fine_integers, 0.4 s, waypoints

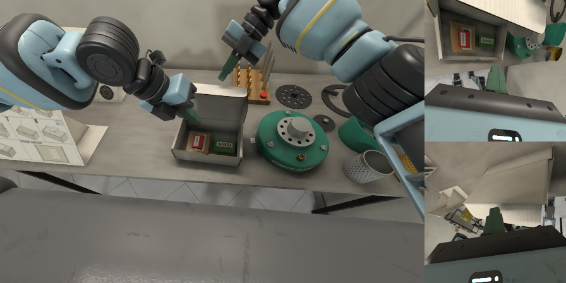R 590 9 260, -33 52 -79, -27 -85 -45, 0. L 433 69 240, 16 -51 -85, -15 -86 49, 0. Base. Head 5 58. Camera 183 6 536, 53 4 -85, 8 -100 0
58999,862,25992,-25515,2395,5385,0,43284,6916,24001,26018,-1387,2604,0,0,0,0,842,10088

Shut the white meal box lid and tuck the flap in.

59119,906,25537,-25516,2375,5319,0,43230,6843,24033,26071,-1362,2556,139,15,-3,0,844,10087
